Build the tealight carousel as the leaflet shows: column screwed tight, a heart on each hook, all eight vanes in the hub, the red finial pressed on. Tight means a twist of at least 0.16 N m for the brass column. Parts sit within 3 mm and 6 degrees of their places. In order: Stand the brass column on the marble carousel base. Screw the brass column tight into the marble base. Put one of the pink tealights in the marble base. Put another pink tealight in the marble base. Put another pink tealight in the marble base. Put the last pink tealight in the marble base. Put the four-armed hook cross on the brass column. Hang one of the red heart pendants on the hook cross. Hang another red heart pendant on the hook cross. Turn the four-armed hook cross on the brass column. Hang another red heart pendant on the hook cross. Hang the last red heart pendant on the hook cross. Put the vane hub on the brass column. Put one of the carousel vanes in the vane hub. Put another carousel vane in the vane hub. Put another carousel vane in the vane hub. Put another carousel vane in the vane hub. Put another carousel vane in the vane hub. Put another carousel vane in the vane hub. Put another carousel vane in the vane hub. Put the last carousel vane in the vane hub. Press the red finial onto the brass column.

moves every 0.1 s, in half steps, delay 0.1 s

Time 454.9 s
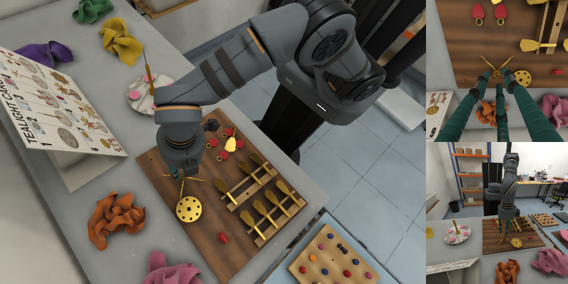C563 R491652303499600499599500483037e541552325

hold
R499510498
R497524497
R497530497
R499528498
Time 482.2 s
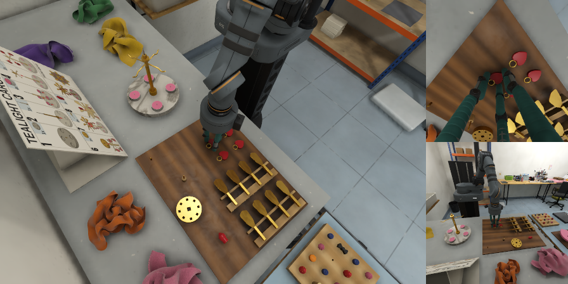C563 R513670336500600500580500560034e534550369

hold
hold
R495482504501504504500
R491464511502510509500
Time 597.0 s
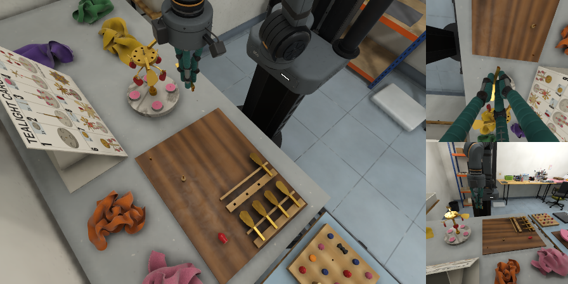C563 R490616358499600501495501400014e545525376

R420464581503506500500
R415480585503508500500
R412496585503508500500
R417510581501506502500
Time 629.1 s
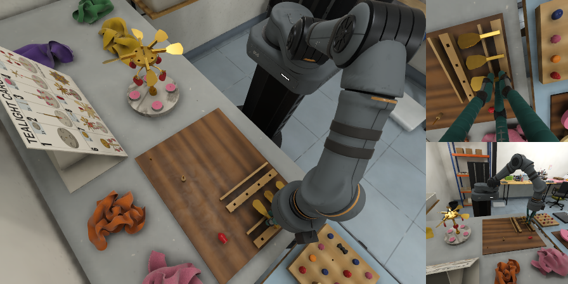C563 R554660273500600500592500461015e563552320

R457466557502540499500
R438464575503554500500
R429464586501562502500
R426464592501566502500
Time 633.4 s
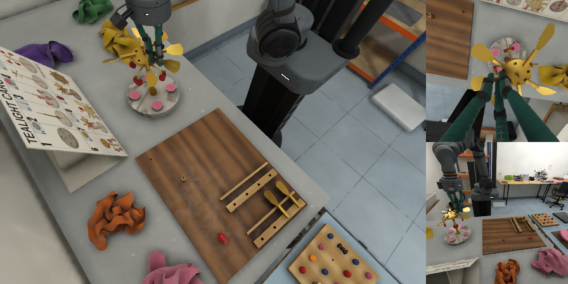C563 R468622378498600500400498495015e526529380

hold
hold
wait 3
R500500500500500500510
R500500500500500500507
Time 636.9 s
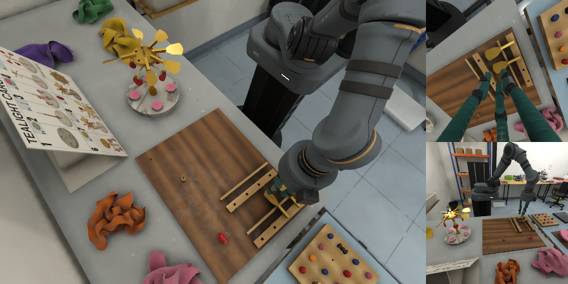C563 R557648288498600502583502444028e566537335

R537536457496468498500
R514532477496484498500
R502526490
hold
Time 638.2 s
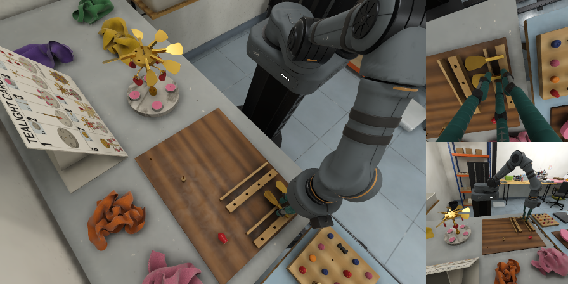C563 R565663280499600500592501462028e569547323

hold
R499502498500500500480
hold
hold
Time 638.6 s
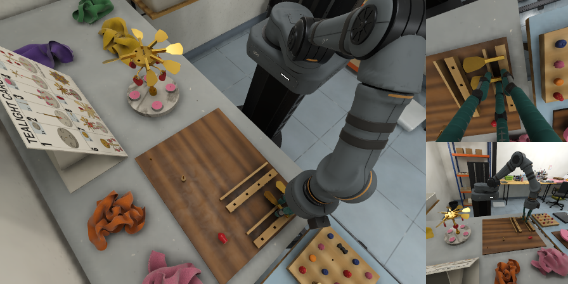C563 R565665280499600500592501462028e569549322

hold
hold
hold
hold
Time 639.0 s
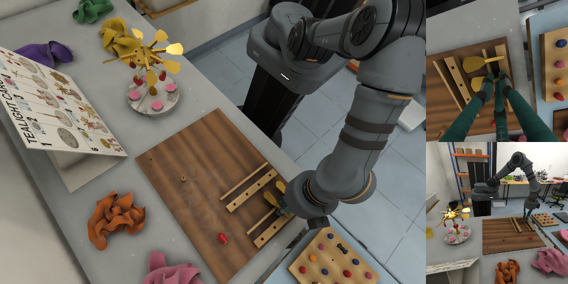C563 R564665280499600500592501462015e569549321

hold
hold
hold
R500480500
R498462501
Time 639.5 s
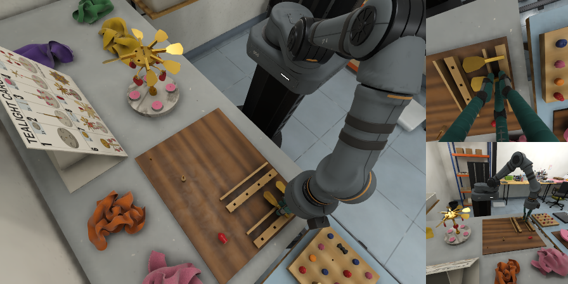C563 R564664280499600501592501462015e569549321

R488458513500498500500
R473464529500496500500
R449462548500494500500
R432458565503492500500e468460555
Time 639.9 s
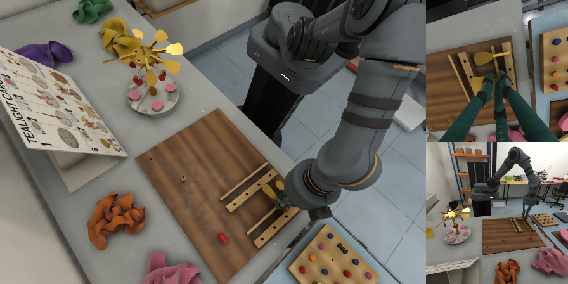C563 R558654286499600499594501465015e565540330

R421454574503492500500
R421454577503492500500
R418454580503492500500
R418454580503492500500
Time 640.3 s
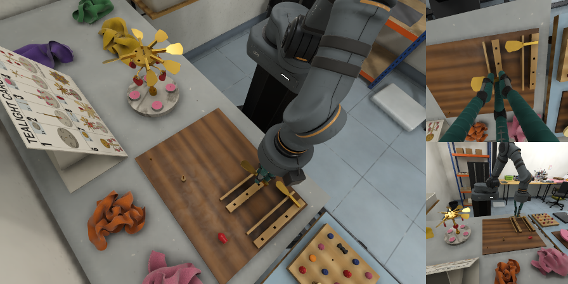C563 R543645300499600499595500470015e559533342

R420454578503490500500
R420454576503490500500
R418454577503492500500
R418454577503492500500
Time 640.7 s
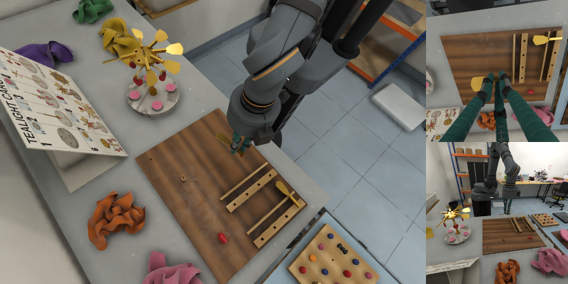C563 R525634317499600499597500477015e552527358

R418454577502490499500
R418454577502490499500
R417452578503492500500
R417452578503492500500e475498535
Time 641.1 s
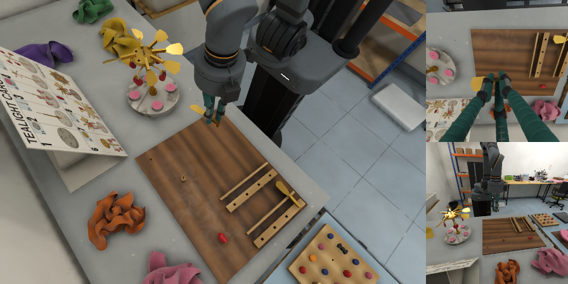C563 R507624334500600499599500484015e546525372

R417454575503490500500
R417454575503490500500
R416458577503492500500
R413462579500492500500
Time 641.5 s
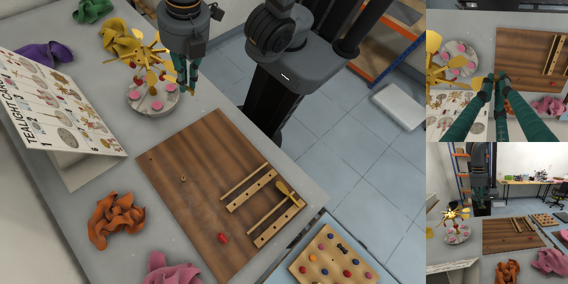C563 R489613351500600500600500491015e540525380

R414474581500490500500
R412484582501490502500
R410496582501490502500
R410506582500492500500
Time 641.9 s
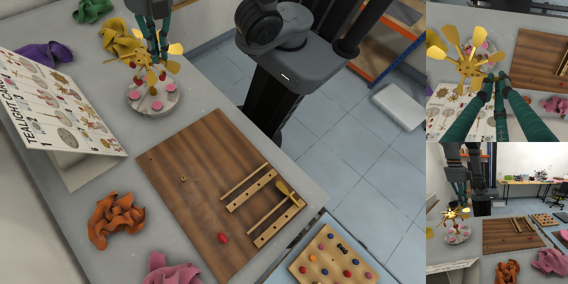C563 R467608372501600500600499499015e523526389

R415512580500492500500
R421516574501492502500
R435520560501494504500
R452522542500496503500
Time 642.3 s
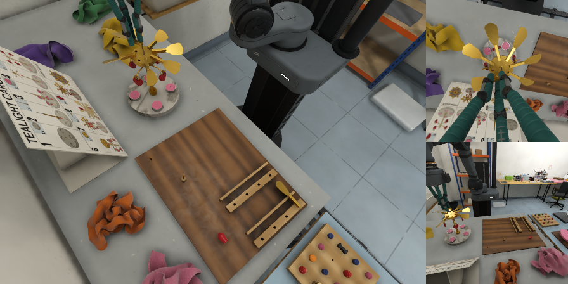C563 R452611387502600500600498504015e510529394

R473524524500496503500
R488526511
R498516501
R500506497
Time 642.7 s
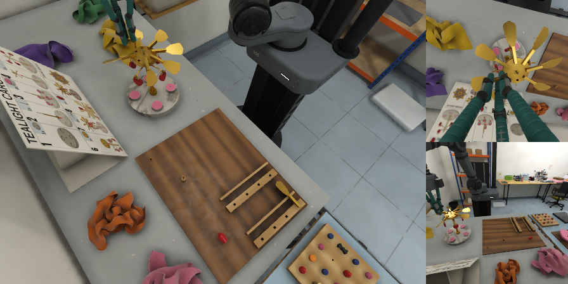C563 R446617392501600499600499506015e504531397

hold
R500500500
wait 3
R502502499
R502506499
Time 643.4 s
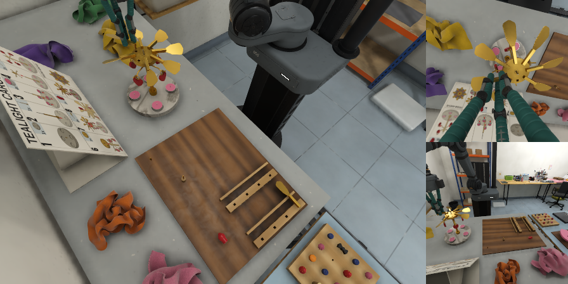C563 R446617391500600500600500506015e504531397

R502508499
R500510500
R500510500
R500510500
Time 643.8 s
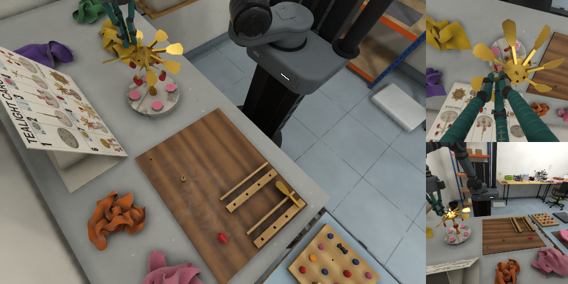C563 R447619391500600500600500506015e504531397

R500510500
R501510502
R500510500
R500506500
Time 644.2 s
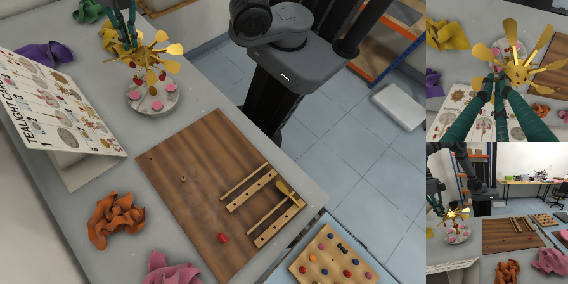C563 R447621391500600500600500506015e504531396

R500502500
R500500500
hold
hold
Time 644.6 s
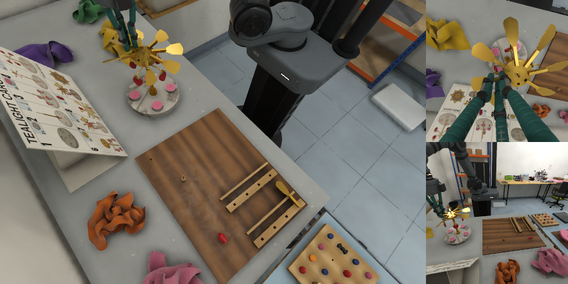C563 R447622391500600499600500506015e503531396

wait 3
R500500500500500500510
R500500500500500500507
hold
hold
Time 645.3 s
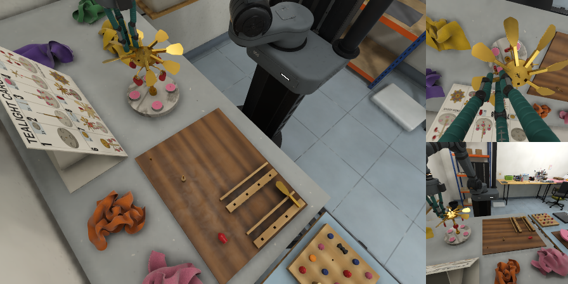C563 R447622391500600499600500506022e503531396

R500494500
R500474500
R503460497500502500503
R512464492500508500500
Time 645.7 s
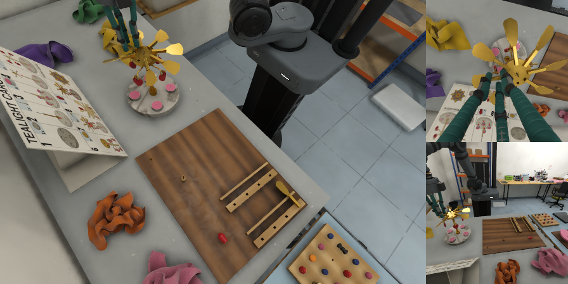C563 R446619391500600499600500506023e504531397

R527476479502514499500
R552490457502528499500
R573500438500540500500
R588502428500548500500
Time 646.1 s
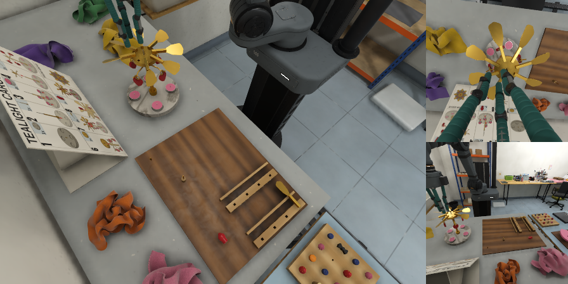C563 R453614386500600500600500493028e511528394

R594502425500552497500
R594506425500552497500
R591512425502552499500
R596520424500554497500
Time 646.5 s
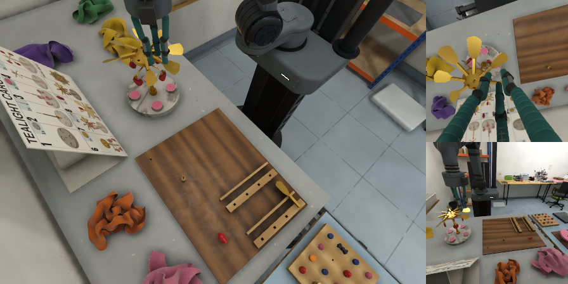C563 R473614370500600500590500457028e529525386

R594526425499554498500
R590530426499552498500
R591532425500552497500
R590534426502552499500
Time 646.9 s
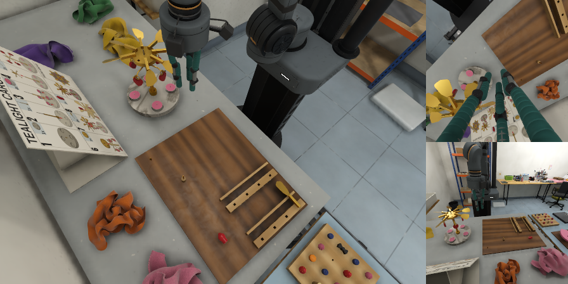C563 R494620353500600499566500425028e543525379

R588534428500554500500
R591534428497554500500
R590534429497552500500
R588534428500552500500
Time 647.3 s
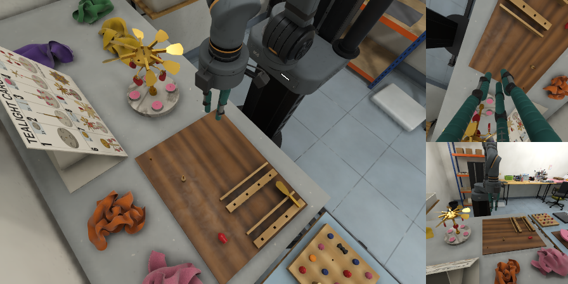C563 R516629335500600500526500403028e555525369

R590536426500554500500
R590536426497552500500
R588534428497552500500
R587532426497552500500
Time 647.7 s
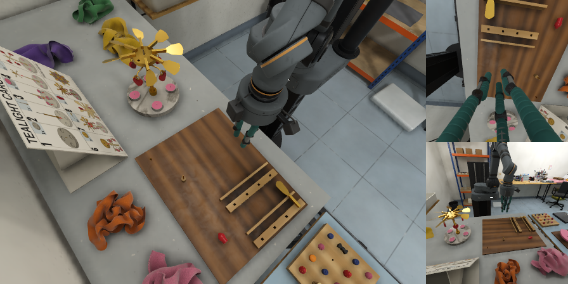C563 R534636321500600501491501400028e561527360

R587534426497552500500
R587534426497554500500
R588534425497554500500
R585532428497550500500
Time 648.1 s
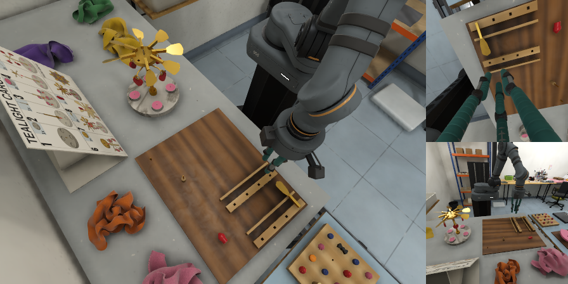C563 R554644305499600501452500412028e570531347

R579532433497546500500
R563532445497538500500
R545532460497528500500
R523532477499516498500
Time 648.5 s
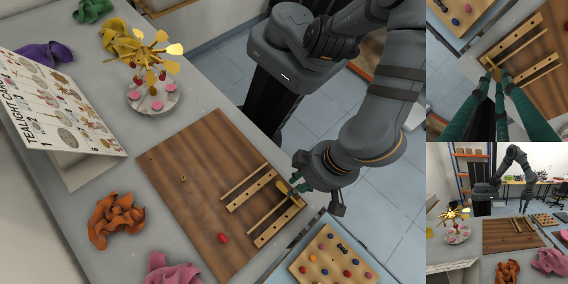C563 R571651291499600501425500433028e579539335

R505526490
R497514497
R497502500497500500500
hold
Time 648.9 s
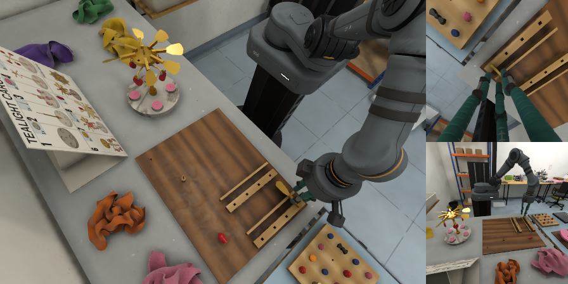C563 R575657288500600501421500439028e580543331

R500500500
hold
hold
R499516498
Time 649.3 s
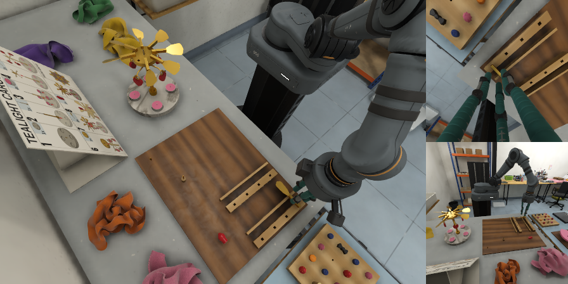C563 R574657288500600500421499439028e581542331

R500532497
R500536497
R499528498
R500516500498500501500
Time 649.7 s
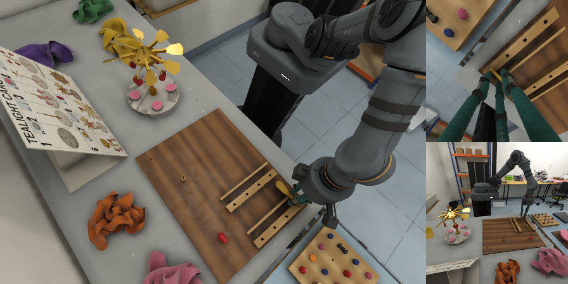C563 R574663287500600500421500439028e580545328

hold
R500502500
hold
R500502500500500500480
hold
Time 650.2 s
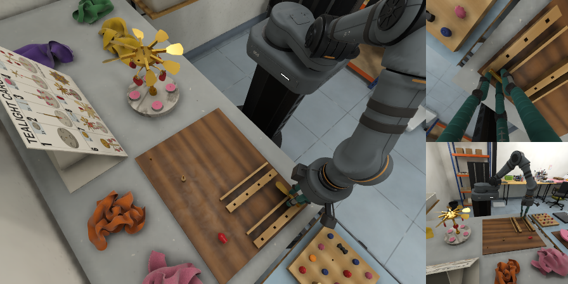C563 R574664287499600500421499439028e580546327

hold
hold
hold
R500500497
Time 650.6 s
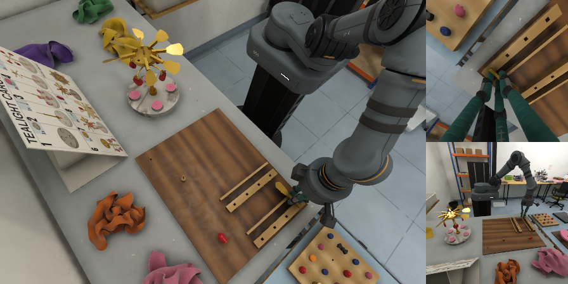C563 R574664288499600500421499439016e580546327

hold
hold
hold
hold
R500482497
